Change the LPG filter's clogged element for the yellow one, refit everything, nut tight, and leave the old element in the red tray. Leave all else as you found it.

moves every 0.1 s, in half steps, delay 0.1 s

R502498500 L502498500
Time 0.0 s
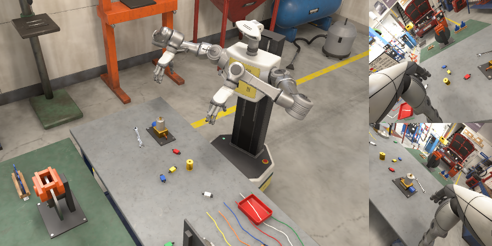C540 R480771682500600500435500424104t509490633i525612635m507613635r489613631e468755776 L546756576500600500565500576104t509510633i525388635m506387635r489387631e644740573

R502496500 L504496501
R502488500e499492496 L504488501e498492500
R504476501e498480498 L504476501e498480500
R504464501e498468498 L502464500e498468500
R504456501e497462495 L503456503e496462499
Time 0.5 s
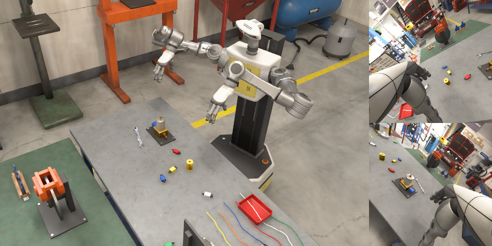C540 R480769682500600500435500424104t509490633i525612635m507613635r489613631e468753776 L546754576500600500565500576104t509510633i525388635m506387635r489387631e644738573

R502448500e497456493 L503448503e496456501
R502448500e497458493 L502450500e496456501
R503454503e497462493 L502454500e496460499
R504456501e499462496 L502456500e496460499
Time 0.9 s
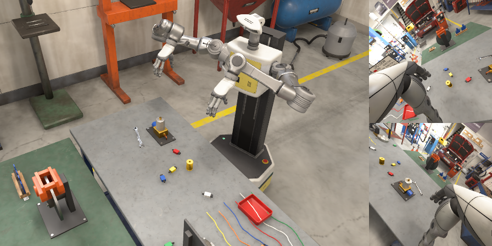C540 R480759682500600500435500424104t509490633i525612635m507613635r489613631e468744775 L546744576500600500565500576104t509510633i525388635m506387635r489387631e643728574

R502460500e499462496 L502460500e498462500
R502460500e498464498 L504462501e498464500
R502458500e499464496 L504458501e498464500
R504460501e499466496 L504462501e498466500
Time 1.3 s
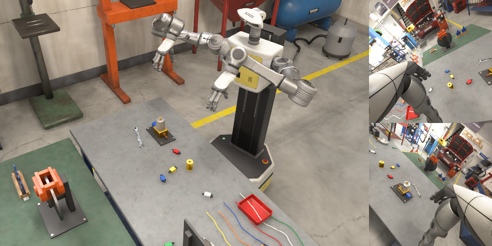C540 R480750682500600500435500424104t509490633i525612635m507613635r489613631e468735775 L546736576500600500565500576104t509510633i525388635m506387635r489387631e643720574

R503466503e498470498 L502466500e498470500
R504470501e498472498 L502468500e497472497
R502460500e497464495 L502458500e496462499
R502456500e499460496 L504456501e498458500
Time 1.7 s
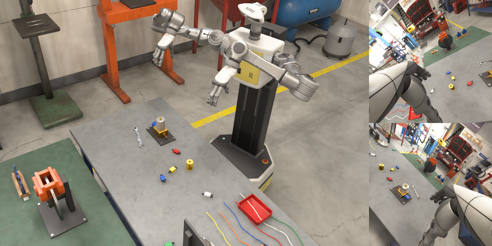C540 R480743682500600500435500424104t509490633i525612635m507613635r489613631e468728775 L546728576500600500565500576104t509510633i525388635m506387635r489387631e643713574

R504454501e499460496 L504456501e498460500
R504458501e499464496 L504460501e498464500
R502462500e499466496 L502462500e496466499
R502464500e499468496 L502464500e496466499
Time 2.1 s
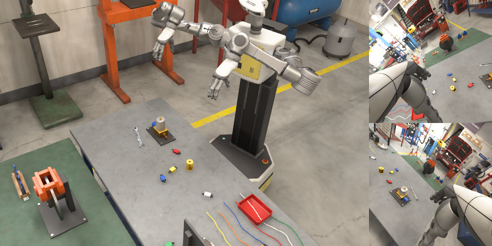C540 R480734682500600500435500424104t509490633i525612635m507613635r489613631e468719775 L546720576500600500565500576104t509510633i525388635m506387635r489387631e643704574

R504462501e499466496 L504462501e498466500
R503462503e499468496 L504462501e498468500
R503464503e499470496 L504464501e496468499
R502462500e497468495 L504464501e496466499
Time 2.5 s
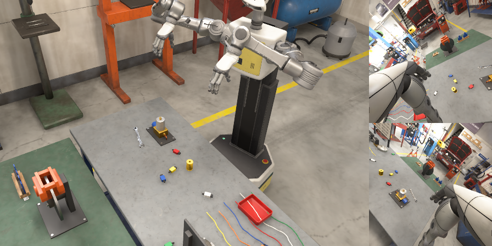C540 R480727682500600500435500424104t509490633i525612635m507613635r489613631e468712775 L546712576500600500565500576104t509510633i525388635m506387635r489387631e643696574

R502462500e499464496 L504464501e498464498
R504468501e500464500 L504468501e498466498
R504478501e500474500 L503478503e498476498
L503488503
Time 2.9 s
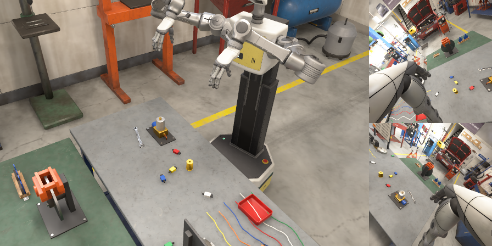C540 R480720682500600500435500424104t509490633i525612635m507613635r489613631e468704775 L546705576500600500565500576104t509510633i525388635m506387635r489387631e644689573

L502496500
hold
hold
hold
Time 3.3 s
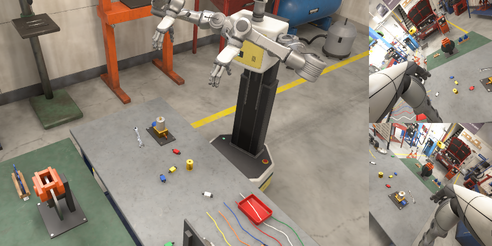C540 R480719682500600500435500424104t509490633i525612635m507613635r489613631e468703776 L546704576500600500565500576104t509510633i525388635m506387635r489387631e643687573

hold
B505505494
B515514482
B527525469
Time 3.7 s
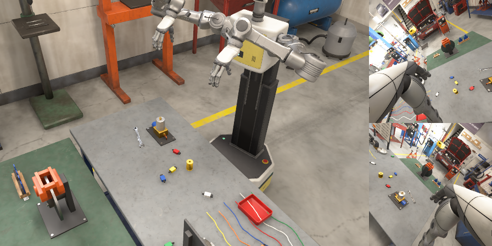C540 R480719683500600500434500424104t509490633i525612635m507613635r489613631e468703776 L546704576500600500565500576104t509510633i525388635m506387635r489387631e643687572

B536532459
B543537452
B545539449
B543538451
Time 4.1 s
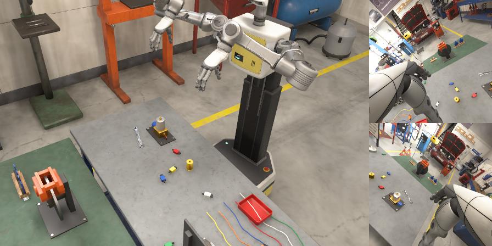C540 R477719678500600500427500432104t509490633i525612635m507613635r489613631e474703772 L530704565500600500573500568104t509510633i525388635m506387635r489387631e626688552

B537533457
B529525467
B517515480
hold
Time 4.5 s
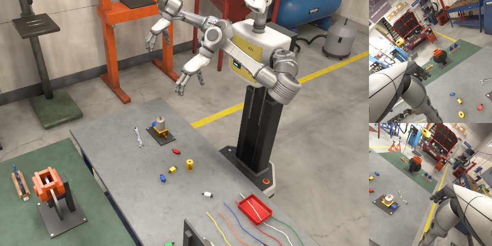C540 R472719675500600500419500442104t509490633i525612635m507613635r489613631e483702770 L510704556500600500581500558104t509510633i525388635m506387635r489387631e605687531

hold
hold
hold
hold
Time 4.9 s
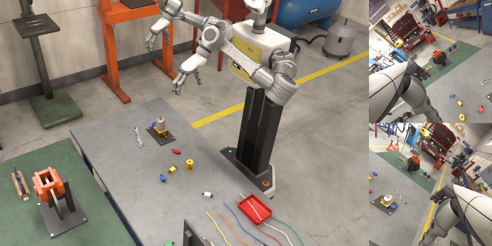C540 R472718676500600500418500443104t509490633i525612635m507613635r489613631e483702770 L509703557500600499582500557104t509510633i525388635m506387635r489387631e602687529

hold
hold
hold
hold
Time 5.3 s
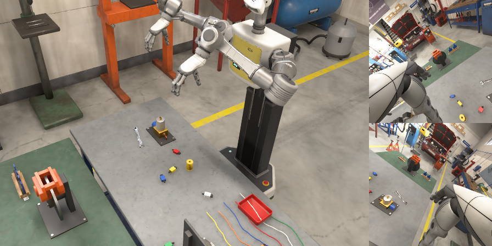C540 R471719675501600500418501443104t509490633i525612635m507613635r489613631e483703769 L508704556500600500582500557104t509510633i525388635m506387635r489387631e602687529

hold
hold
Ri499500500m500496500
Ri497500500m499475496r499483501
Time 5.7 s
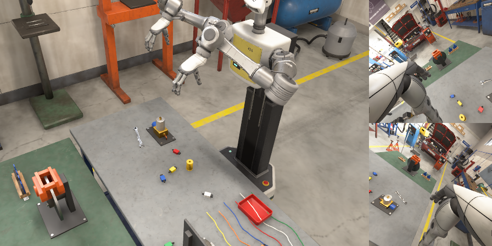C540 R472719676500600500418500443104t509490633i525612635m507613635r489613631e483703769 L508704556500600500582500557104t509510633i525388635m506387635r489387631e602687529

Ri494500500m499446477r499454491
Ri493500499m500443458r500434460
Rm501464454r501450443
Rm501487471r502478452
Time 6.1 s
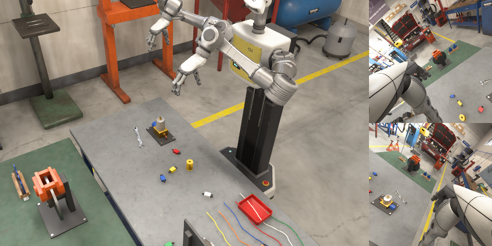C540 R471719676500600500418500443080t509490633i519612635m505561614r488565620e483702769 L508704556500600500582500557104t509510633i525388635m506387635r489387631e602687529

Rm501497489
Rm500499494r501500493
Rr500500498
hold
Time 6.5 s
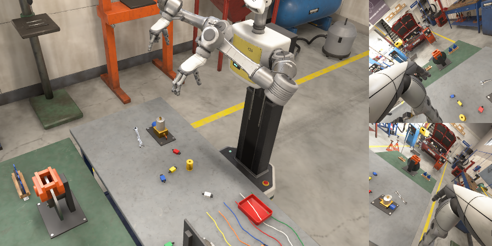C540 R471719676500600500418500443074t509490633i517612634m507547584r490543572e483703769 L508704556500600500582500557104t509510633i525388635m506387635r489387631e602687529

Lr500503500
Lr499527500
Li501500500r499558481
Lr500563454
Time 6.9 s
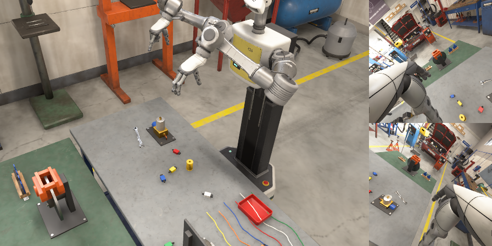C540 R471719676500600500418500443074t509490633i517612634m506548581r489543572e483703769 L508704556500600500582500557104t509510633i525388635m506387635r488394632e602687529

Lr501539446
Lr502513463
hold
Lr501501493
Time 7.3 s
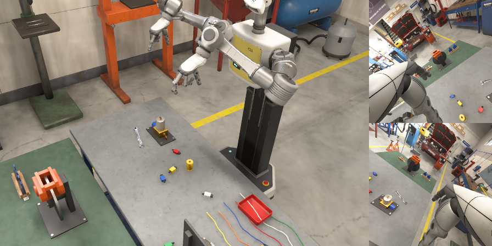C540 R471719676500600500418500443074t509490633i517612634m506547581r489543572e483703769 L508704556500600500582500557104t509510633i526388635m506387635r489456579e602687529

Lr500500495
hold
hold
hold
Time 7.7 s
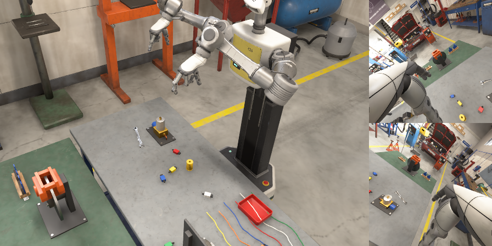C540 R471719676500600500418500443074t509490633i517612634m506547581r489543572e483703769 L508704556500600500582500557104t509510633i526388635m506387635r489457571e602687529

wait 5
R504516484500536500500t500502501i499498501 L513526499500506500500t500498501i500501500
R505532468500570500500t500504501i499495502e458468423 L521554497500512500500t501496501i500502501m500502500
R508538457500586500500i499493502e455446400 L526574492500516500500i500504501m500505500
R508538457502588500500t500512503i500485503m500500498r500500498e458444388 L529578490502518500500t500491502i500505502r500500499
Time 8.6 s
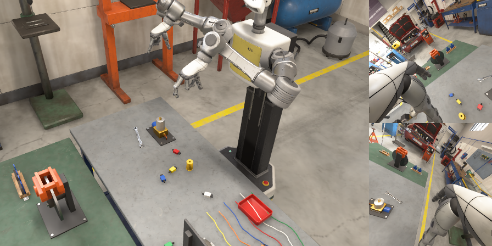C540 R471723672501600500404501471070t509492634i516609635m506547581r489543572e479700762 L510711556500600499585500552103t509508634i526389635m506388635r489457571e605691528

R507540459502588500500t500499500i500499500m500500499r500500499e466434386 L530578494502520500500t500502500i500501500m500501500r500499500
R506540462502588502500t500501499i500499499e481414385 L529578498500520500500t500500499i500503499m500502500
R506538466502590502500t500501498r500500501e491414385 L529578498500518500500t500499499i500502499m500505500r500500501
R504538466502590502500t500501499i500498499e495436384 L527578498500518500500t501493499i500503499
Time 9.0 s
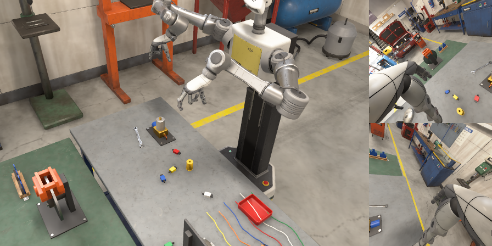C540 R472732663501600500406501534063t510496635i516603636m507547580r489543571e472686740 L516728555500600499592500540096t509505634i526394636m506392635r489456571e615700524

R504540464502588500500t500502500i500497500e498458389 L527580498502520500500t501497500i500505500m500505500
R502542464500588500500t501505500i501496500e503468396 L526580496502520500500t501496500i500506500m500505500
R504542464500588500500t501505500i501495500e509470406 L526578496500518500500t501495500i500506500m500505500
R504542466500588500500t501505500i500496500e514470411 L527578498500518502500t501496500i500505500m500505500
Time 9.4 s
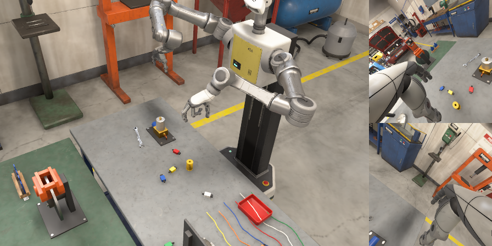C540 R473741655500600500446500584056t510501634i516599636m507547580r489543571e472675718 L521745554500600500596500527084t510499634i526400635m506399635r489457572e625709523

R504542466500586500500t501504500i500496499e517476416 L529578500500518500500t501496500i500505500m500505500
R504540466500588500500t501504500i500495497e517480424 L527578500500518500500t501496500i500506500m500505500
R502540466498588502500t501504499i500495496e507506442 L525574499500518500500t501496500m500505500
R502540466498586502500t501504498i500496496 L521564499500516500500t501496500
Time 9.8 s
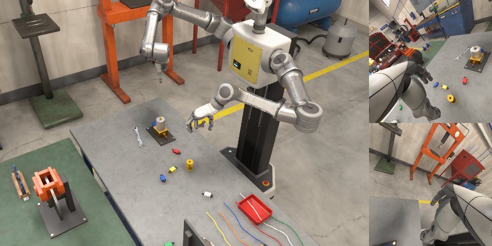C540 R474749647500600501507499600048t511506634i517592634m507547580r489543571e476669700 L527762553500600499599500514071t511494634i526407635m506405635r489457572e634716523

R503544468498586500500t501505495i499497496 L512538501t500491500i500505500m500505500r500500499
R503544468498586498500t501505495i499496496 Lt500499500i500501500m500501500
R501544469498588500500t501504495i500496496 L501498504t500499500
R503542468498588500500t501505495i500496496e484548507 Lt500502500i500498500
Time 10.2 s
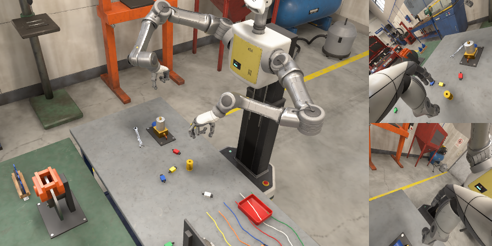C540 R474758639499600501564500576039t513512629i516587628m507547580r489543571e474677694 L529769552500600499600500508062t512488634i526410635m506409635r489457571e638720524

R506542466496588499500t501505495i500497496e484544515 Lt500501500r500500501
R506542466496586499500t501504496i500496497e485542523
R505542468496586499500t501502497e485538531
R503542468496588499500t501502499i501496500
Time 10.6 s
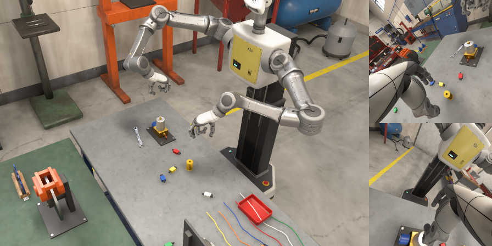C540 R474767631499600502597500523031t514518623i516582624m507547580r489543571e471685696 L529769552500600500600500508065t512490634i526409635m506409635r489457572e638720524

R503542468496588499500i500496500
R505542468496588499500t501504500i501495500
R506540466496588501500i501496500
R507540467496588501500t501505500i501495500
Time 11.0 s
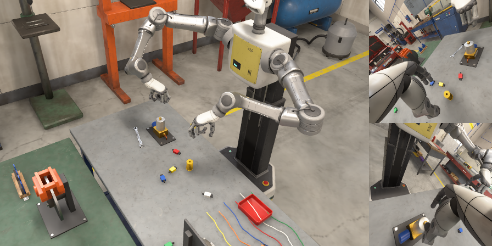C540 R474776623500600502592501460025t515521622i517577624m507547580r489543571e468691704 L529769552500600500600500508065t512490634i526409635m506409635r489457572e638720524

R507540467496588501500t501507500i500496500
R507538469496580501500t501504500
R506522481496550501500t501505500
R505506495496520501500t500504499i501494498r500500499
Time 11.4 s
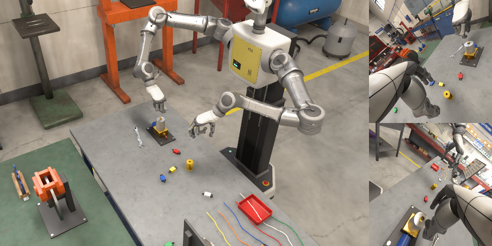C540 R475785616500600501554501416017t516527622i517573624m507547580r489543571e468691709 L529769553500600500600500508065t512490634i526409635m506409635r489457572e638720524

Rt500501500i500499500r500501500
Rt500501500r500501500
Rr500500501
hold
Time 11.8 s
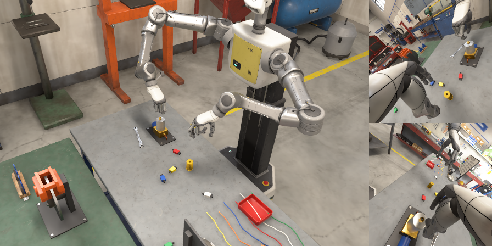C540 R475785616500600500550500414014t516529622i518572624m507547580r489544571e468691710 L529769552500600500600500508065t512490634i526409635m506409635r489457572e638720523

R503498503 L502498502
L501496504
hold
hold
hold
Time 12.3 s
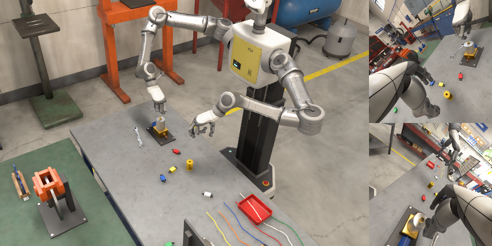C540 R475785616500600500550500414014t516530622i518572624m507547580r489543572e468691710 L529768553500600500600500508065t512490634i526409635m506409635r489457572e638720523

R501514504
R501530506
R501540506
R499540506
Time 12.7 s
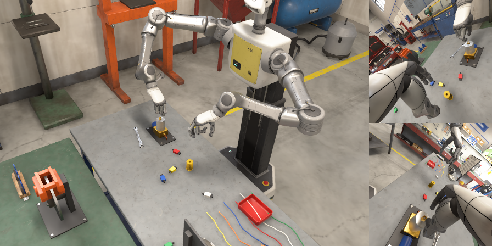C540 R475789616500600500550500414014t516530622i518572624m507547580r489543572e467694710 L529768553500600500600500508065t512490634i526409635m506409635r489457572e638720523

R501534504
R502524502500500500500
R502514502 L504498501
R502510502
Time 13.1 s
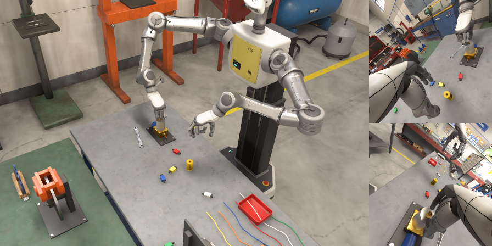C540 R475796617500600500551500414014t516530622i518572624m507547580r489543572e467699709 L529768553500600500600500508065t512490634i526409635m506409635r489457572e638720523

hold
hold
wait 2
R502500502
R502502502
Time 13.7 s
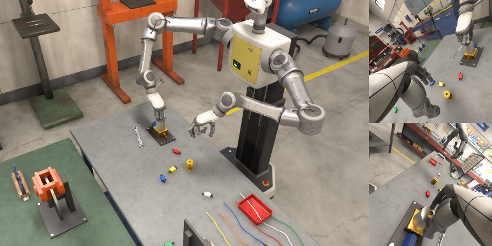C540 R475797617500600500551500414014t516530622i518572624m507547580r489543572e467700709 L529769553500600500600500508065t512490634i526409635m506409635r489457572e638719524

R502502500
hold
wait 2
R502500502
R500502502
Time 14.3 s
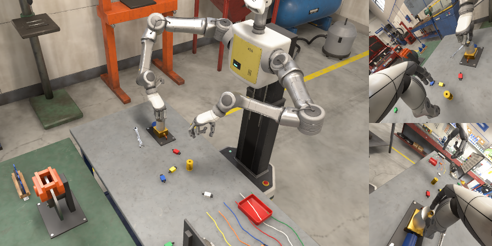C540 R475797617500600500550500414014t516530622i518572624m507547580r489543572e467701709 L529769553500600500600500508065t512490634i526409635m506409635r489457572e638719524

R500502502
hold
hold
R500498500i500501500
R498494500t500502500i500499500
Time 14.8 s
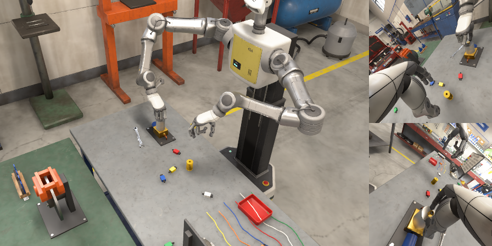C540 R475798617500600500551500414014t516530622i518572623m507547580r489543572e466701709 L529768553500600500600500508065t512490634i526409635m506409635r489457572e638719524

Rt501505500i501496500
hold
Rt501505500i500495500
Rt501505500i500496500
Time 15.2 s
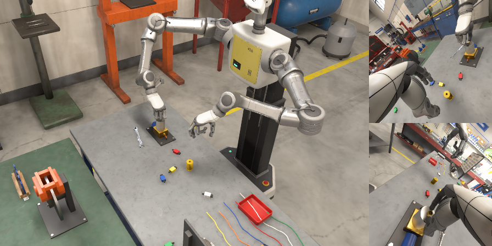C540 R475797616500600500551500414008t517534622i519569623m507547580r489543572e467701709 L529769553500600500600500508065t512490634i526409635m506409635r489457572e638719524

Rt501505500i500496500
Rt501505500i501495500
Rt501505500i500501500
Rt500501500i500499500
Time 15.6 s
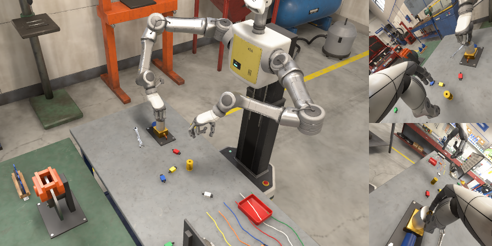C540 R475797616500600500551500414001t518539623i519566624m507547580r489543572e467701709 L529769553500600500600500508065t512490634i526409635m506409635r489457572e638719524

Rt501511495i502488494m500500499r500500498
Rt502521490i504477487m500500496r500500497
Rt503528485i506471481r500500497
R502498502500496500500t503527486m500500497r500500497
R502496502500478500500t503528485m500500497r500500497
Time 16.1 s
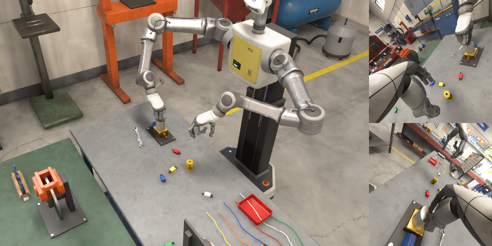C540 R475797616500600500551500414000t518541622i520564623m507548576r489543569e467701709 L529769552500600500600500508065t512490634i526409635m506409635r489457572e638719524

R502498500500454500500t503528485m500500497r500500497e502518466
R502498500500424500500t503528485m500500497r500500497
R504498501500402500500t504528485m500500497r500501497
R504498501500392500500t503528485m500500497r500501497
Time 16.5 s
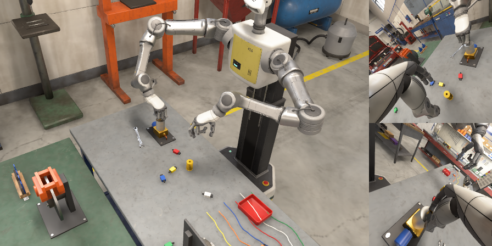C540 R474797616500600500581500441000t518541622i519564623m507548573r489544565e467704703 L529768553500600499600500508065t512490634i526409635m506409635r489457572e638719524

R505498503500388502500t503528485m500500497r500501497
R505498503500388502500t503528485m500500497
R505498505502388500500t503528485i506473482m500501498r500501498
R505498507502388500500t504528485
